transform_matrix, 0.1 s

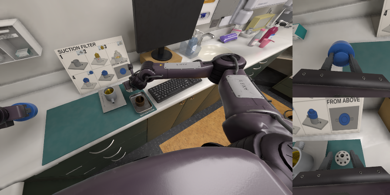R 622 -44 78, 71 19 -68, 26 -97 0, 50. L 472 439 183, 63 33 -71, 19 -94 -27, 43. Base. Camera 127 -19 548, 59 -17 -79, -28 -96 0
right matrix: 0.653 0.260 0.712 0.622 0.179 -0.966 0.188 -0.044 0.736 0.005 -0.677 0.078; gripper: 0.050
left matrix: 0.756 0.192 0.625 0.472 -0.031 -0.944 0.327 0.439 0.653 -0.267 -0.708 0.183; gripper: 0.043
base: 0.000 0.000 0.000

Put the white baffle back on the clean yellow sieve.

right matrix: 0.653 0.260 0.712 0.624 0.179 -0.966 0.188 -0.044 0.736 0.005 -0.677 0.076
left matrix: 0.756 0.192 0.625 0.472 -0.031 -0.944 0.328 0.439 0.653 -0.267 -0.708 0.183; gripper: 0.033
